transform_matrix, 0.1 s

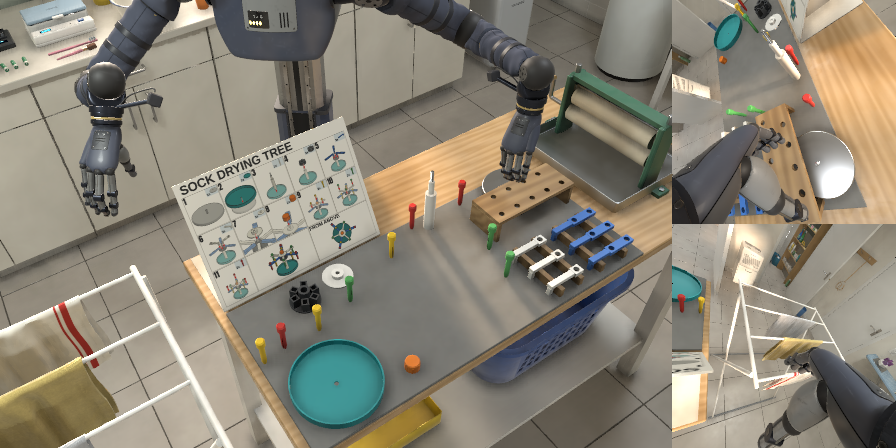R 546 -240 1129, 0 0 -100, 100 0 0, 96, tips 15 -12 123, 21 106 124, 4 106 125, -13 107 122, -28 104 102. L 213 591 1005, -31 29 -91, -78 46 42, 92, tips 15 7 124, 21 -100 126, 4 -100 125, -13 -100 122, -27 -98 106. Base. Camera 1439 382 1984, -69 -14 -71, -15 99 -5
right matrix: 0.000 1.000 -0.001 0.546 1.000 0.000 0.000 -0.240 0.000 -0.001 -1.000 1.129; gripper: 0.096; thumb: 0.015 -0.012 0.123; index: 0.021 0.106 0.124; middle: 0.004 0.106 0.125; ring: -0.013 0.107 0.122; little: -0.028 0.104 0.102
left matrix: -0.540 -0.781 -0.312 0.213 -0.838 0.464 0.288 0.591 -0.080 0.417 -0.905 1.005; gripper: 0.092; thumb: 0.015 0.007 0.124; index: 0.021 -0.100 0.126; middle: 0.004 -0.100 0.125; ring: -0.013 -0.100 0.122; little: -0.027 -0.098 0.106
base: 0.000 0.000 0.000

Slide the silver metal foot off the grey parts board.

right matrix: 0.000 1.000 0.000 0.546 1.000 0.000 0.000 -0.240 0.000 0.000 -1.000 1.129
left matrix: -0.782 -0.612 -0.121 0.202 -0.615 0.726 0.308 0.576 -0.100 0.315 -0.944 0.990; gripper: 0.091; index: 0.021 -0.099 0.125; middle: 0.004 -0.099 0.125; ring: -0.012 -0.100 0.122; little: -0.028 -0.100 0.105
